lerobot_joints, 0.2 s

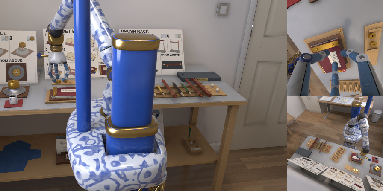R joints -37 34 -8 98 6 49 74, 475 249 889, 0 -1 -100, 67 -74 0, 34, tips 0 -25 147, 21 13 147, -22 12 147. Torso joints 508. Base. Camera -1033 200 1476, 88 -24 -41, -23 -97 6
{"j1.pos": -37.3, "j2.pos": 34.1, "j3.pos": -8.4, "j4.pos": 97.5, "j5.pos": 5.8, "j6.pos": 49.0, "j7.pos": 74.5, "grip.pos": 24, "thumb_x.pos": 0.0, "thumb_y.pos": -25.3, "thumb_z.pos": 146.7, "index_x.pos": 21.4, "index_y.pos": 12.7, "index_z.pos": 146.7, "middle_x.pos": -21.8, "middle_y.pos": 12.3, "middle_z.pos": 146.7, "t1.pos": 508.0, "forward.pos": 0.0, "left.pos": 0.0, "turn_left.pos": 0.0}

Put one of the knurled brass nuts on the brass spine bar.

{"j1.pos": -32.0, "j2.pos": 36.0, "j3.pos": -3.6, "j4.pos": 93.6, "j5.pos": 2.3, "j6.pos": 50.6, "j7.pos": 55.5, "grip.pos": 24, "thumb_x.pos": 0.0, "thumb_y.pos": -25.7, "thumb_z.pos": 146.5, "index_x.pos": 21.3, "index_y.pos": 12.1, "index_z.pos": 146.8, "middle_x.pos": -21.0, "middle_y.pos": 12.3, "middle_z.pos": 146.5, "t1.pos": 508.0, "forward.pos": 0.0, "left.pos": 0.2, "turn_left.pos": 0.0}
